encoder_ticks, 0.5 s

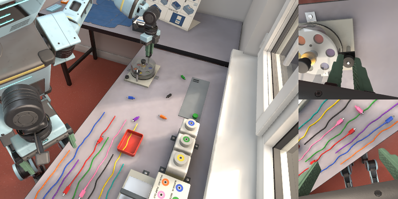R joints 144 10 -88 87 -72 96 -102, 499 9 199, 0 0 -100, 0 -100 0, 110. L joints 89 134 -76 106 111 -70 160, 175 673 90, 1 0 -100, -15 99 0, 18. Torso joints 254. Base. Camera 858 3 732, -48 49 -73, 67 74 6
3692,2166,1046,3035,1225,3141,884,110,3060,3569,1183,3258,3315,1255,3873,18,254,0,0,2048

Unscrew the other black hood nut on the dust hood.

3691,2166,1046,3036,1225,3141,884,110,3156,3553,1168,3259,3256,1184,3189,30,255,0,0,2048
